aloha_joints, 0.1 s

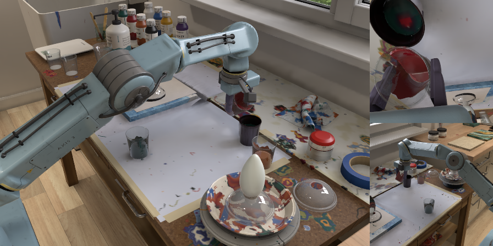R joints 8 57 26 43 -48 99 -111, 743 22 98, 1 8 -100, -100 0 -1, 53. Torso joints 344. Base. Camera 166 -647 604, 45 71 -54, 84 -55 -2
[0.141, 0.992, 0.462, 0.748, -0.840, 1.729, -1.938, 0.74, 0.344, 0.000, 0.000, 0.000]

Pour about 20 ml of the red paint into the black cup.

[0.065, 0.997, 0.379, 0.726, -0.934, 1.766, -1.922, 0.69, 0.344, 0.000, 0.000, 0.000]
